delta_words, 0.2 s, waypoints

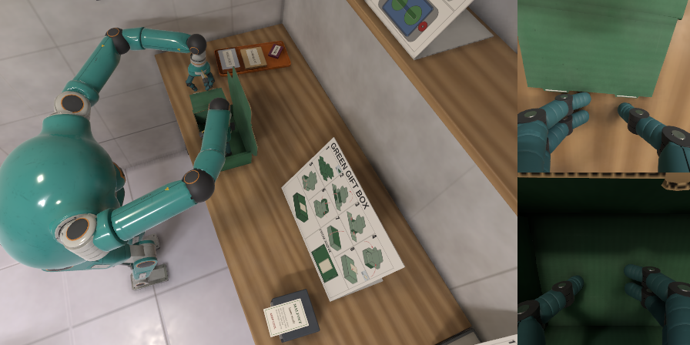R -101 1110 704, 1 100 0, -38 0 93, 46, tips 0 -32 146, 12 31 146, -12 32 146. L -216 1112 1009, -6 100 3, -93 -4 -37, 31, tips 0 25 146, 12 -23 146, -12 -24 146. Base. Camera 1979, 3 88 47, 100 -3 0

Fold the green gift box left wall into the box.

R down 16 tipnear 1 open 16t500496501i500512503m500511502 L right 4 down 3 near 6 tipaway 0 open 2t500501500i500498501m500499500 B500500500
